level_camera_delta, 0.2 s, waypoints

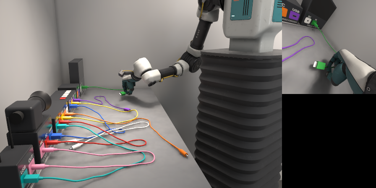R -76 329 1199, -8 97 21, -52 -22 83, 0, tips 18 41 106, 20 49 107, 6 45 63, -10 43 56, -22 42 51. Base. Camera 1132, 0 26 96, 100 0 0

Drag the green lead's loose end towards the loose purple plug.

R517505493501517505500t504522483i505478481m500501498r500501498l500501498 B500500500
